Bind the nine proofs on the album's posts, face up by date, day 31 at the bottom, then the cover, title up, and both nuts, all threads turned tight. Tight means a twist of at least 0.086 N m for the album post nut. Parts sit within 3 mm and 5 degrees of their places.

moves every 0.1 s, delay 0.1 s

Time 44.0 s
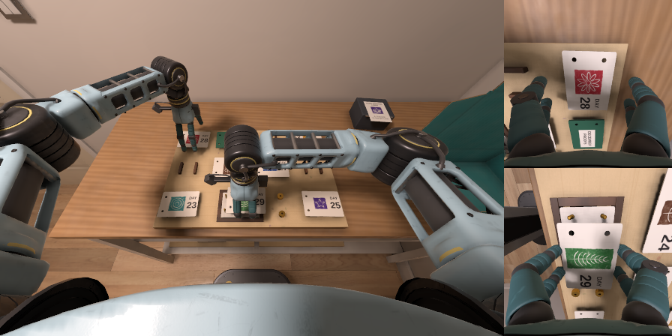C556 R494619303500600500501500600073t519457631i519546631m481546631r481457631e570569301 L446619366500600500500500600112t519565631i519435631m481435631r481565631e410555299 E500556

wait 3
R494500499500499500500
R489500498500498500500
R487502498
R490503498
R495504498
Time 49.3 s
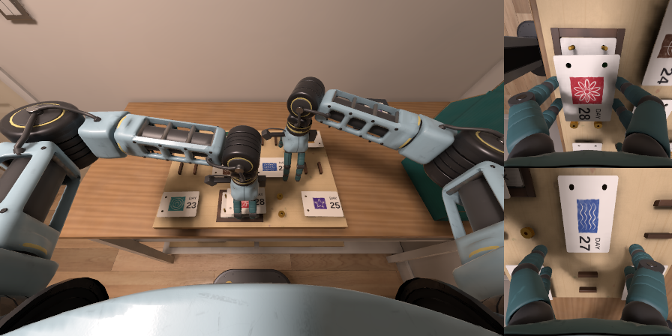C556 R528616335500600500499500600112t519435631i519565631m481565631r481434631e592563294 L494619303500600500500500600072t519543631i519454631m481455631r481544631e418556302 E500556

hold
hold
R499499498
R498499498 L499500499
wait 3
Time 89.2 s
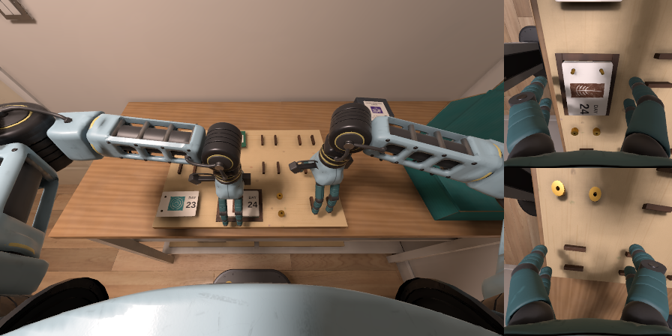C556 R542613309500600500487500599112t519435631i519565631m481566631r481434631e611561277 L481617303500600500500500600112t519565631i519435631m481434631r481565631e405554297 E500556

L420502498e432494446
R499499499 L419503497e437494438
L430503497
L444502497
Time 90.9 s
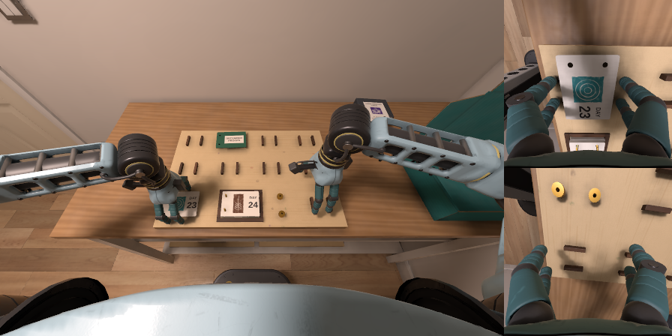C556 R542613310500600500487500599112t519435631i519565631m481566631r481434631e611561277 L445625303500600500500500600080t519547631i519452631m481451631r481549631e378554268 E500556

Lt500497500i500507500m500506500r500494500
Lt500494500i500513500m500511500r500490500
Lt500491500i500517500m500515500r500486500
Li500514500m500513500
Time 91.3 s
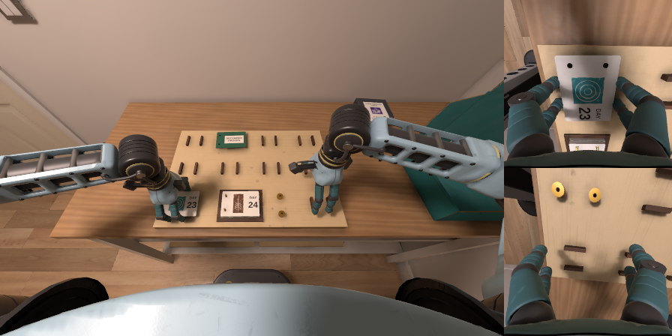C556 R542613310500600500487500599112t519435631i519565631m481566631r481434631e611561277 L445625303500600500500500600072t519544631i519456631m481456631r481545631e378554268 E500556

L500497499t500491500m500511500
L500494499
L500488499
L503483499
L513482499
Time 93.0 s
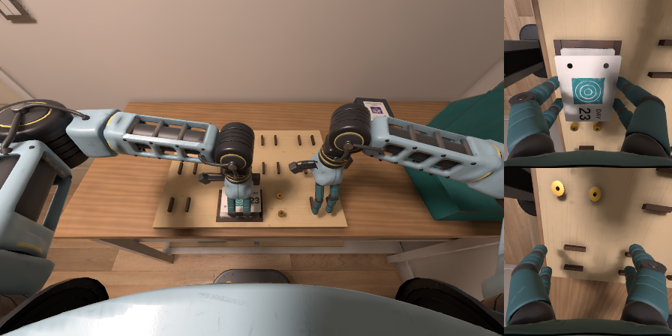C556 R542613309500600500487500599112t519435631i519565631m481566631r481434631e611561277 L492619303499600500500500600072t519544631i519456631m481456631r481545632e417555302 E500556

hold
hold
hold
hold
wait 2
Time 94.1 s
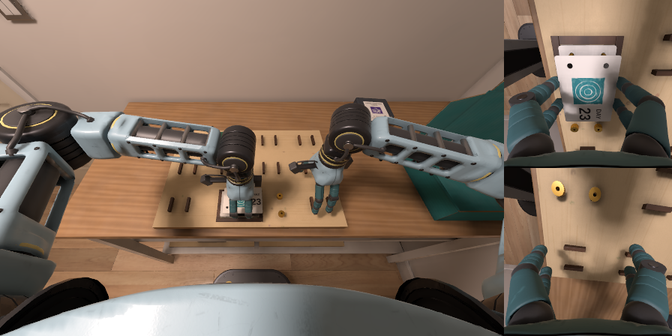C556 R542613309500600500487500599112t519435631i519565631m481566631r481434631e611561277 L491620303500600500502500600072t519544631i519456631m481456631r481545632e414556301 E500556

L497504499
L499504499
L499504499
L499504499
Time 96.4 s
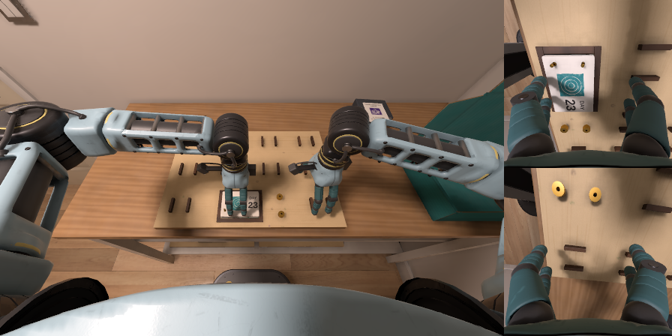C556 R542614309500600500487500599112t519435631i519565631m481566631r481434631e611561277 L488619316500600499502501600112t519565631i519434631m481434631r481565631e414555301 E500556

L489499571
L489499572
L489500571
L489501571501499500500
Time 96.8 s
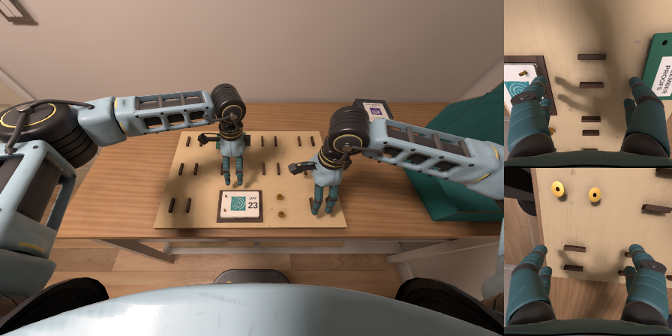C556 R542614309500600500487500599112t519435631i519565631m481566631r481434631e611561277 L484619340500600499502501600112t519565631i519434631m481434631r481565631e419555302 E500556

L489502570
L490502561
L492501548
L494501531
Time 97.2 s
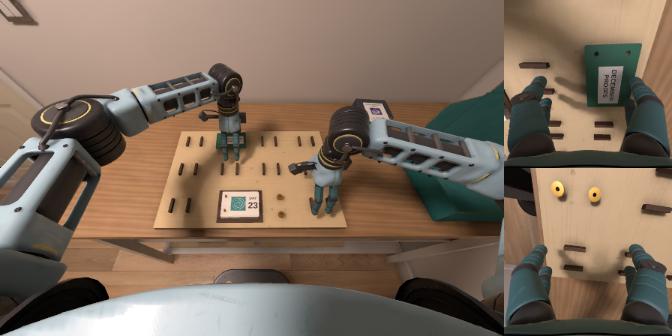C556 R542614309500600500487500599112t519435631i519565631m481566631r481434631e611561277 L481620361500600498501502600112t519565631i519434631m481435631r481565631e431556305 E500556

L496500518
L498500508
L499500503
hold
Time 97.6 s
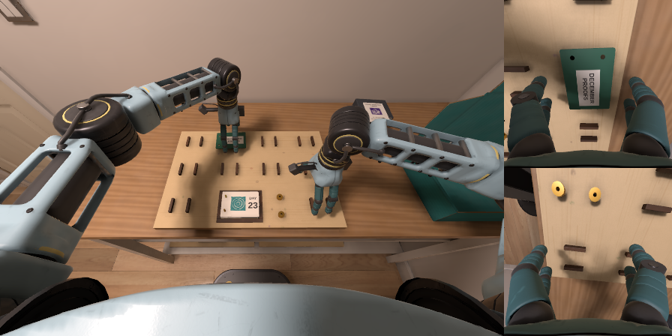C556 R542614309500600500487500599112t519435631i519565631m481566631r481434631e611561277 L480620366500600499501501600112t519565631i519434631m481435631r481565631e435556305 E500556

hold
hold
L497507499501498500500t500494500i500505500m500505500r500495500
L495515499501496500500t500488500i500511500m500511500r500489500
L495517499t500489500i500511500m500511500r500489500
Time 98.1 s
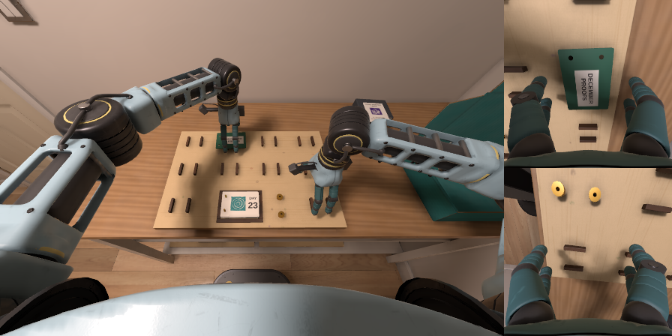C556 R542614309500600500487500599112t519435631i519565631m481566631r481434631e611561277 L480621367500600500500500600109t519562632i519437632m481437632r481563632e435557305 E500556

L496513499t500489499i500511499m500510499r500490499
L498507499t500489499i500510499m500510499r500490499
L499503498t500490500i500511500m500510500r500490500
Lt500494500i500505500m500505500r500496500
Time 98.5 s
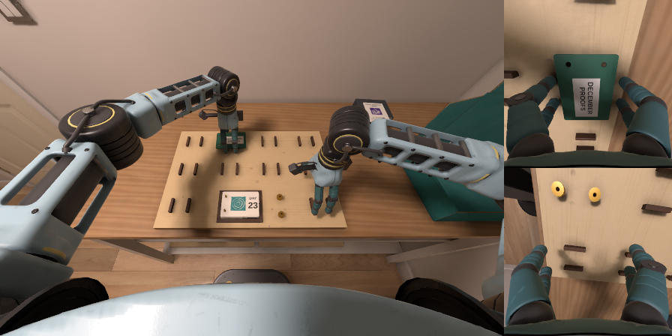C556 R542614309500600500487500599112t519435631i519565631m481566631r481434631e611561277 L479626367500600500497500600080t519547631i519450631m481450631r481550631e435559305 E500556

Li500505500m500505500r500495500
Li500502500m500501500r500499500
L499499499t500495500i500507500m500507500r500494500
L499497499t500491500i500512500m500512500r500489500
L499493499t500489500i500515500m500514500r500486500
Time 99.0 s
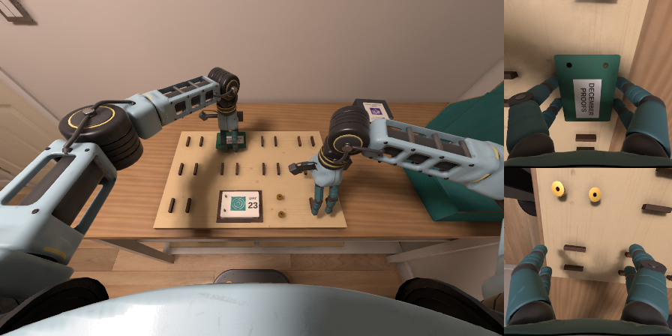C556 R542614309500600500487500599112t519435631i519565631m481566631r481434631e611561277 L479626367500600500497500600074t519544631i519454631m481455631r481545631e435559305 E500556

L499487498
L500482496r500488500
L502482485
L506484471
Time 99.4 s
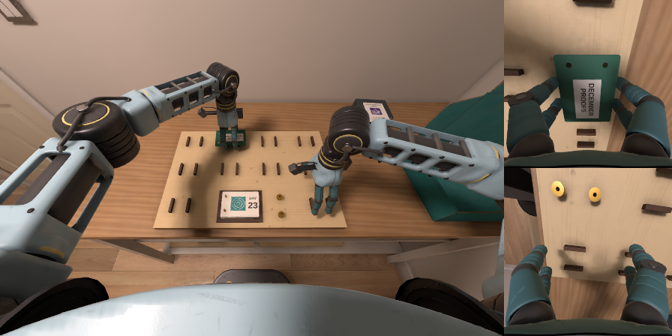C556 R542614309500600500487500599112t519435631i519565631m481566631r481434631e611561277 L479621365500600500497500600072t519543631i519454631m481455631r481544631e432557305 E500556

L510490453
L513493439
L515497429500501499500
L516499426
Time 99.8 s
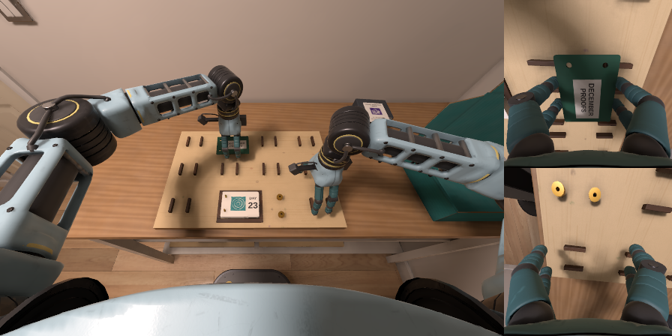C556 R542614309500600500487500599112t519435631i519565631m481566631r481434631e611561277 L484618348500600502498498600072t519543631i519454631m481455631r481544631e421555303 E500556

L517500425499502500500
L517500425
L517500425498502500500
L516501427
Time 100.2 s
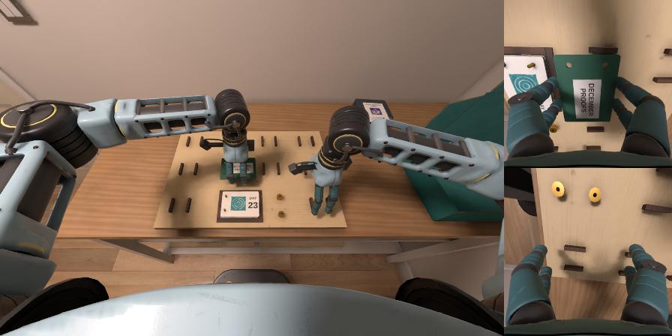C556 R542614309500600500487500599112t519435631i519565631m481566631r481434631e611561277 L489618323500600502499498600072t519543631i519454631m481455631r481544631e416555302 E500556

L514503437
L511506450499501500500
L507507466
L504506479
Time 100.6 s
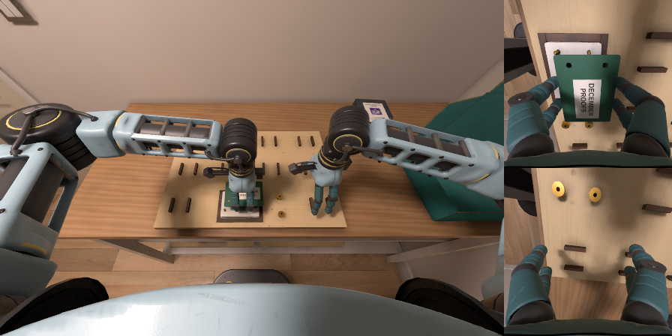C556 R542614309500600500487500599112t519435631i519565631m481566631r481434631e611561277 L493620306500600502501498600072t519543631i519454631m481455631r481544631e417557302 E500556

L502503489
hold
hold
hold
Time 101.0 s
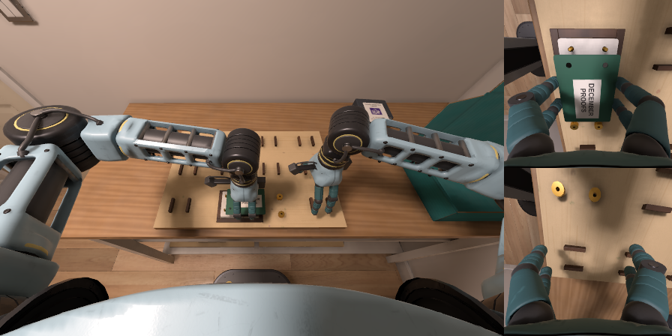C556 R542614309500600500487500599112t519435631i519565631m481566631r481434631e611561277 L494621303500600501501499600072t519543631i519454631m481455631r481544631e418557302 E500556

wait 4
L493500499
L488500500500501500500
L486501500
L489502499
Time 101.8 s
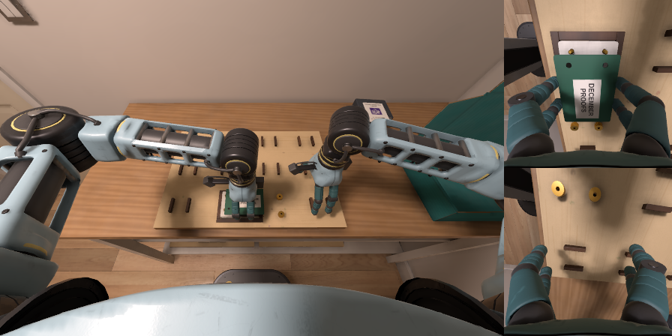C556 R542614309500600500487500599112t519435631i519565631m481566631r481434631e611561277 L492621303500600501501499600072t519543631i519454631m481455631r481544631e415557301 E500556

L493503499
L497504499
L499504499
L500504499
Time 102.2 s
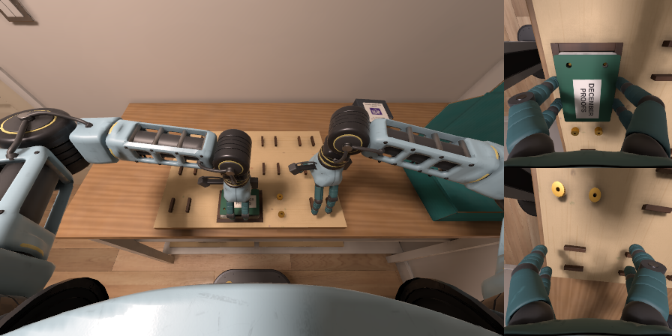C556 R542614309500600500487500599112t519435631i519565631m481566631r481434631e611561277 L490622303500600501502499600072t519543631i519454631m481455631r481544631e414558301 E500556

L500505499e502498501
L500505499e502498501
Le500500500
hold
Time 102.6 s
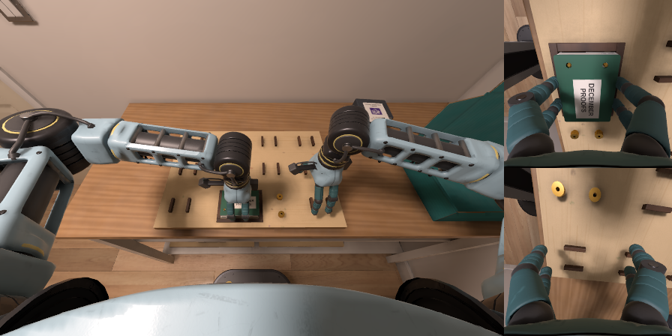C556 R542614309500600500487500599112t519435631i519565631m481566631r481434631e611561277 L490624303500600501502499600072t519543631i519454631m481455631r481544631e414557301 E500556

hold
hold
hold
Rt500512500i500488500m500489500r500511500 L499500499499499500500t500495500i500507500m500507500r500494500
Lt500501500i500501500m500501500r500501500
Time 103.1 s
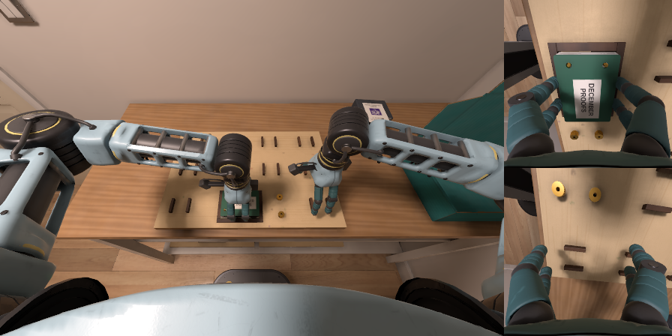C556 R542615309500600500487500599112t519435631i519565631m481565631r481435631e611562277 L490624303500600501502499600072t519543631i519454631m481455631r481544631e414558301 E500556

Rt500511500i500489500m500489500r500510500 Lt500502500i500498500m500498500r500502500
Rt500511499i500490499m500490499r500510499 Lt500504500i500496500m500496500r500504500
Rt500511500i500489500m500490500r500510500 L500498499500501500500t500511500i500489500m500489500r500510500
R498500499500500499500t500511500i500489500m500490500r500510500 L500495499t500519500i500481500m500480500r500520500
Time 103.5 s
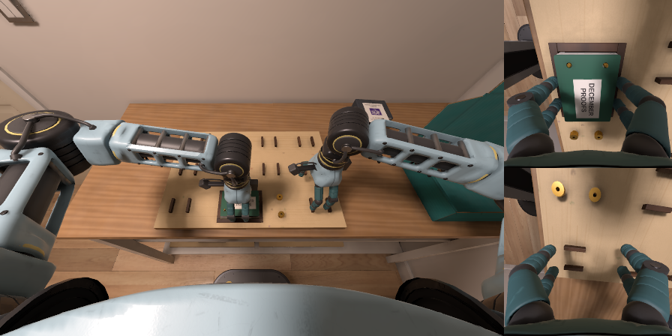C556 R542615309500600500487500599083t519451631i519551631m481551631r481448632e611562277 L490624303500600500501500600079t519547631i519452631m481452631r481547631e414558301 E500556

R491501499501500495500t500505500i500490500m500489500r500511500 L500488499t500515500i500484500m500484500r500517500
R481503499502500490500t500504500i500496500m500496500 L497482500t500510500i500491500
R468506499502500487500i500496500m500496500r500503500 L486483501
R459508499502500485500t500501500i500499500m500500499 L471487503
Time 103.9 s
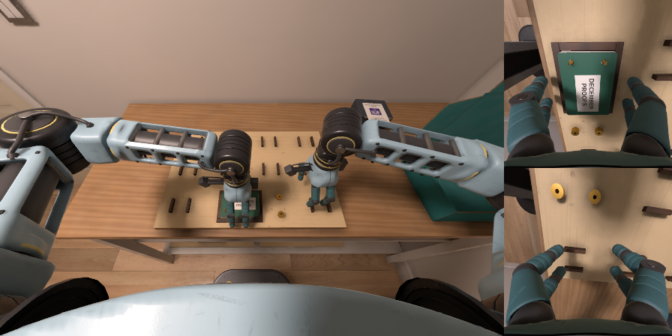C556 R538615310506600501487500599066t519459631i519541631m481542631r481459632e604563284 L489620303500600500502500600112t519564631i519435631m481435631r481565631e413556300 E500556

R459508498502499485500t500504500i500493500m500493500r500505500e446503541 L451489505
R466506498503499486500t500501500i500499500m500498500r500502500e450494534 L437489507
R478503498502500490500t500504500i500495500m500495500r500505500e466490522 L429488507
R487502498t500499500i500501500m500501500r500500499e479488513 L427487507
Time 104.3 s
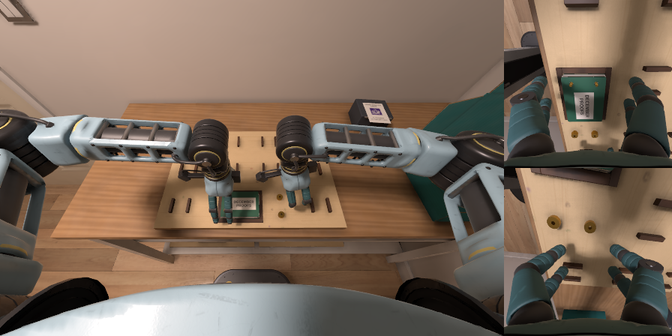C556 R527618309523597503486500599059t519462631i519538631m481538631r481461632e588562296 L474616305501600500502500600112t519565631i519435631m481434631r481565631e396553290 E500556

Rm500501500e492493505 L427487507
R499500499i500502500 L427487508
Rr500499500 L426487508
L428487508
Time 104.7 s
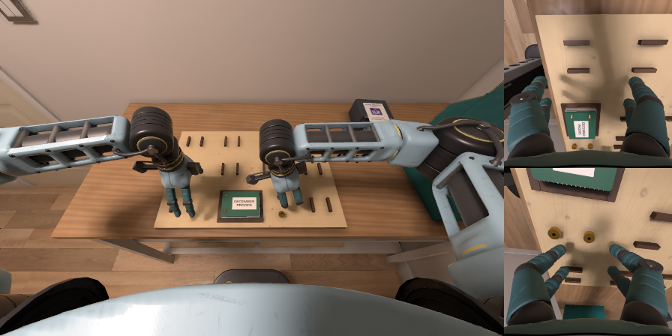C556 R525618309526596503487500599060t519461631i519538631m481539631r481462631e586561298 L449612309501600500502500600112t519565631i519435631m481434631r481565631e380551271 E500556

R500500499 L437489506
L450492505
L467494503
L480496502
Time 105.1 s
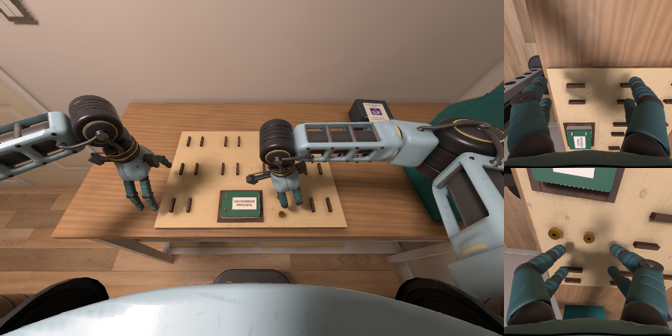C556 R524618309526597503487500599061t519461631i519538631m481539631r481461631e586561298 L429609311501600500502500600112t519565631i519435631m481434631r481565631e374551257 E500556

hold
hold
hold
hold
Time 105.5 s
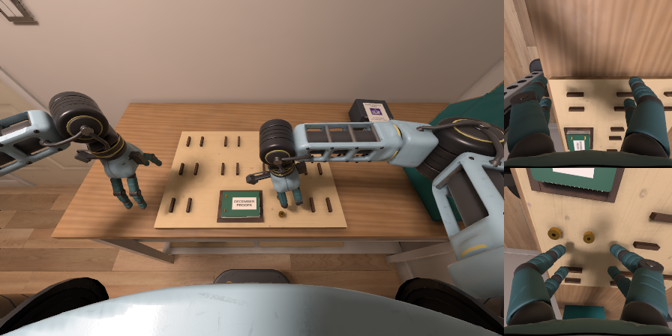C556 R524618309526597503487500599061t519461631i519538631m481539631r481461631e586561298 L425608312500600500502500600112t519565631i519435631m481434631r481565631e373551255 E500556

hold
hold
R502500499
L502499499
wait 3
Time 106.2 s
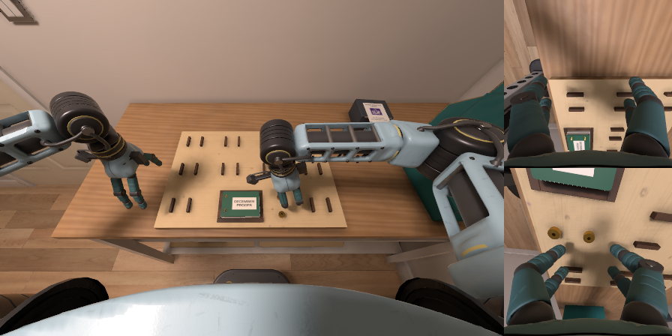C556 R525618309526597503487500599061t519461631i519538631m481539631r481461631e586561298 L425608312500600500502500600112t519565631i519435631m481434631r481565631e373551256 E500556

hold
R500509500t500512500i500488500m500488500r500512500
R500518501
R500520501t500512500i500488500m500488500r500512500
R500515500501500501500t500513500i500487500m500487500r500512500
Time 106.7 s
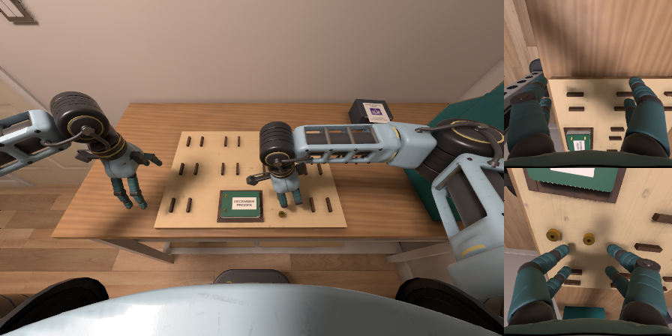C556 R525622310526596503487500599042t519471631i519530632m481530631r481470631e586563298 L425608312500600500502500600112t519565631i519435631m481434631r481565631e373551256 E500556

R500509499t500512500i500487500m500487500r500512500
Rt500512500i500487500m500487500r500512500
Rt500506500i500494500m500494500r500506500
Rt500504500i500495500m500495500r500505500
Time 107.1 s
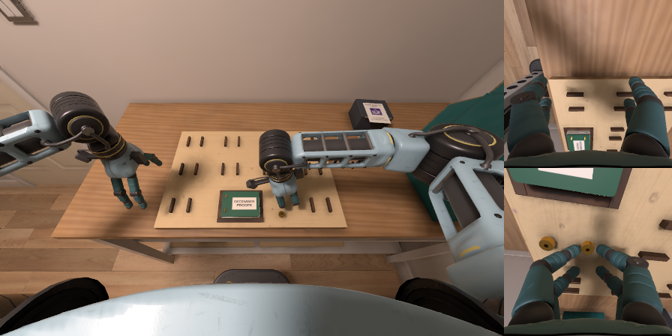C556 R524625310525597504487500599016t519485632i519517632m481516632r481483631e586564298 L425608312500600500502500600112t519565631i519435631m481434631r481565631e373551256 E500556

Rt500503498i500494497m500495498r500504498
R501499499t500508496i500486494m500489495r500511495
R501496499t500511495i500482492m500485493r500515494
R501492499t500510496i500484494m500489495r500511496
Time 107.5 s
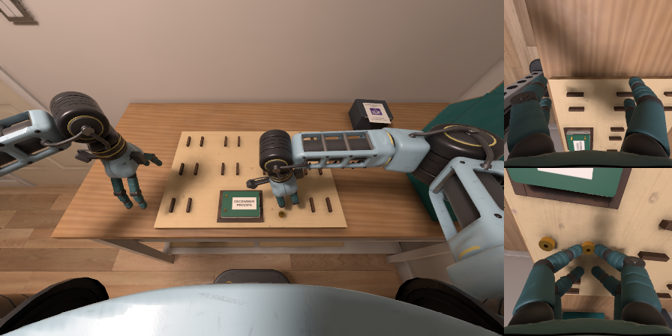C556 R524625310525597504487500599013t519486631i519515631m481509629r481490629e586563297 L425608312500600500502500600112t519565631i519435631m481434631r481565631e373551256 E500556

R501484499t500506498i500489496m500498499r500501500
R499479499500498500500t500505499i500491497m500501501r500498501e500485503
R490478501500490500500r500499500e491479507
R478481503500478499500t500506498e481480511
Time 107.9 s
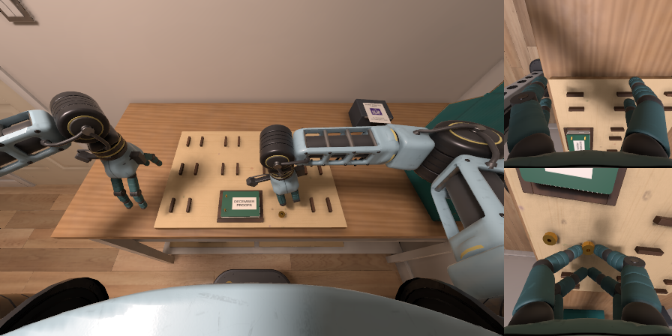C556 R524620310525597504485500599013t519486631i519515631m481507628r481492628e585559298 L425608312500600500502500600112t519565631i519435631m481434631r481565631e373551256 E500556

R463488505500464499500e467484514
R451494507500453500500 Le500500501
R442498507500447500500
R439499507500444500500t500507497i500488495m500497498r500502499
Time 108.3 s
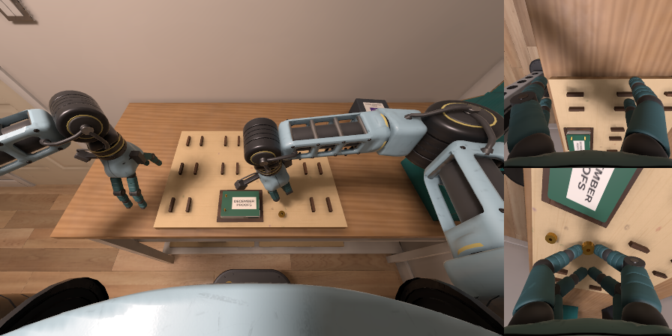C556 R511615312522597514447500585013t519486631i519515631m481507629r481492628e573554303 L425608312500600500502500600112t519565631i519435631m481434631r481565631e373550256 E500556

R438500506500443501500t500508497i500487495m500496498r500504499
R439500505500444501500t500509497i500485494m500494497r500505498
R447501504500451501500t500511495i500482492m500492496r500508496
R457501502501461501500i500481492m500492496r500508496
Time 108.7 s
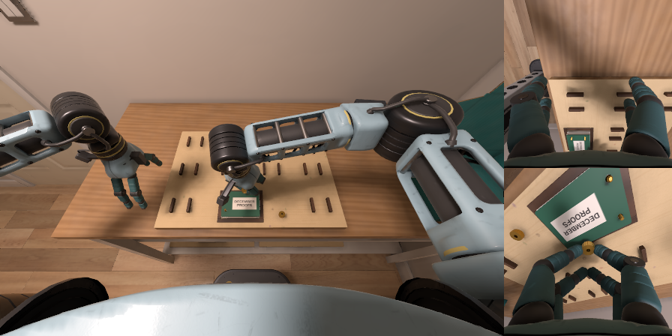C556 R490616315510597524406501535012t519486631i519515631m481506628r481493628e559553305 L426608312500600500502500600112t519565631i519435631m481434631r481565631e373551256 E500556

R472501501501474501500
R483501500501484501500i500481491m500492496
R493501500500492501500t500511496i500480491m500491496r500508496
Rt500507498i500485494m500496499r500503499
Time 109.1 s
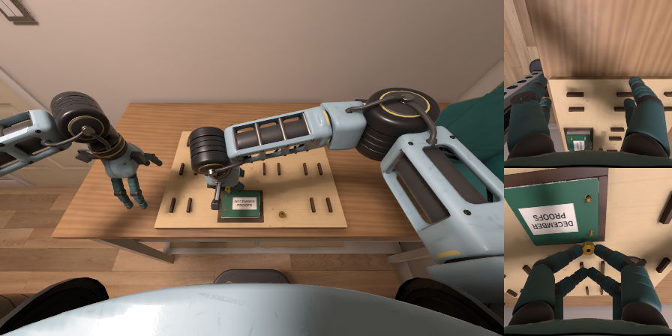C556 R480617316502596526400501505012t519487630i519515631m481505628r481493627e555552305 L426608312500600500502500600112t519565631i519435631m481434631r481565631e374551256 E500556

R500500499500499501500t500504499i500490497m500501501r500498501
hold
Ri500491496
R501499499
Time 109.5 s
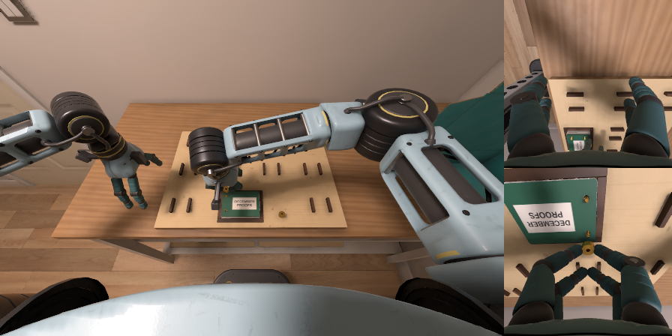C556 R480617316501596526400500504013t519486631i519515631m481506629r481491628e555553305 L426608312500600500502500600112t519565631i519435631m481434631r481565631e373551256 E500556

hold
Ri500491497m500501500
hold
Rm500500499
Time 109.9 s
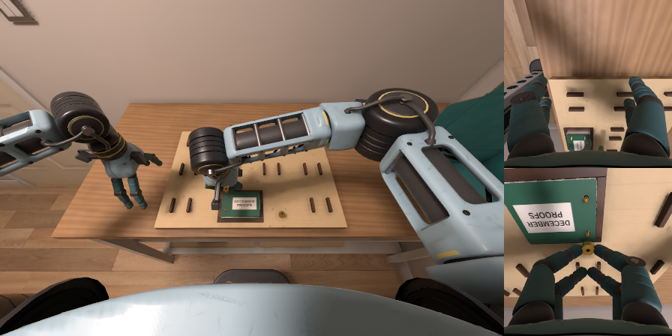C556 R480617316501597526400500504013t519486631i519515631m481507629r481491629e555553305 L426608312500600500502500600112t519565631i519435631m481434631r481565631e373551256 E500556

hold
hold
R501500495
R501501491
R501502490
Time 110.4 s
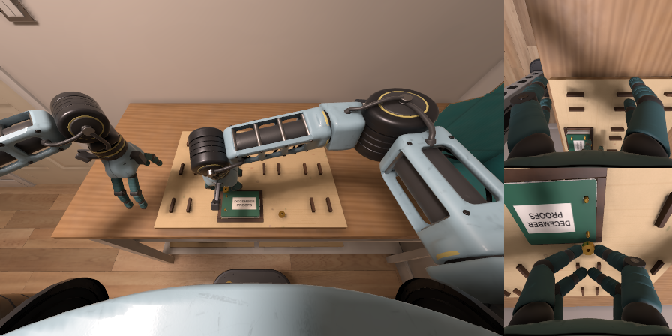C556 R480617315501596526400500504013t519486631i519515631m481507628r481491629e555553305 L426608312500600500502500600112t519565631i519435631m481434631r481565631e373551256 E500556

R501503492
R501503495
R501503497
R501503499
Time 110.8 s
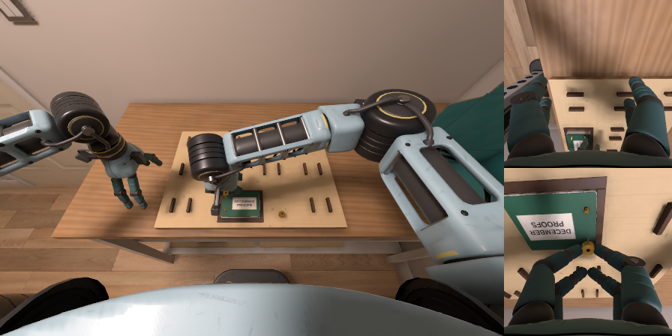C556 R480618313501596526400500504013t519486631i519515631m481507628r481491629e555553305 L426608312500600500502500600112t519565631i519435631m481434631r481565631e373551256 E500556

R501503499e501505500
R501503499e501505500
R501503499e501505500
R501503499
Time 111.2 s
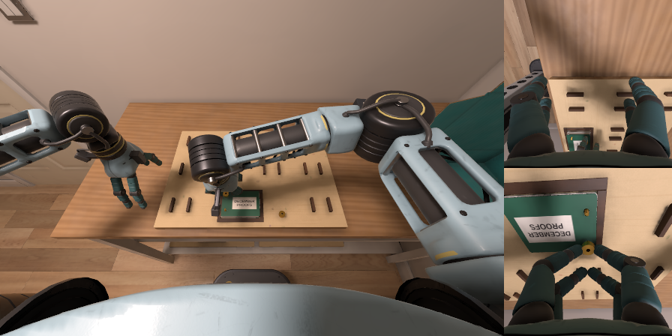C556 R480618313501597526400500504013t519486631i519515631m481507628r481491629e555554305 L426607312500600500502500600112t519565631i519435631m481434631r481565631e373550256 E500556

hold
hold
hold
R504500499500525500500t500506498i500490496m500499500r500501499
R507500498500549500500
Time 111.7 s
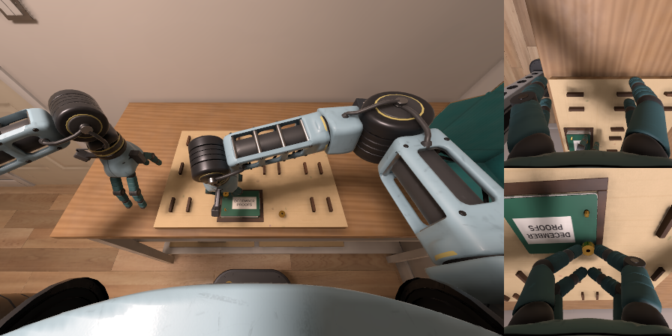C556 R480619313501597526400500504013t519486631i519515631m481507628r481491628e554554305 L426607312500600500502500600112t519565631i519435631m481434631r481565631e373550256 E500556

R509500496500569500500i500489496
R509500494500574500500t500508497i500487495m500497499r500503499
R508500492500576500500t500509497i500485494m500494498r500506498
R506499491501576500500t500511496i500483493m500493497r500508497e487506497
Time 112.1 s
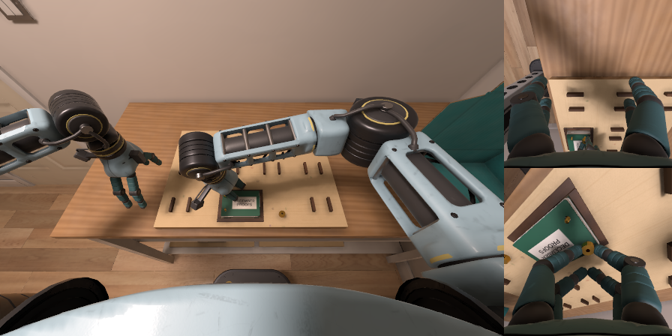C556 R483619312518597518430500572012t519486631i519515631m481506628r481492628e548557304 L426607312500600500502500600112t519565631i519435631m481434631r481565631e374550256 E500556

R504499489501576500500t500512495i500481492m500491496r500509496e490507497
R502499489501576499500t500513495i500480491m500491495r500510495e495504498
R499500489500576500500e499500500
R498500489500576500500t500512495r500509495e505501501
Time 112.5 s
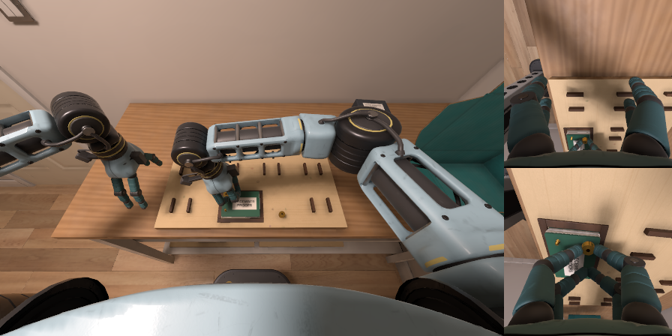C556 R484620308526597497511500599012t518487631i519515631m481505628r481493628e546560303 L426608312500600500502500600112t519565631i519435631m481434631r481565631e374551256 E500556

R496499491500576500500t500511495i500481491m500492496r500508496
R494499492500576500500i500482492m500493496
R492500494500576500500
R491500496500576500500i500481492m500492496
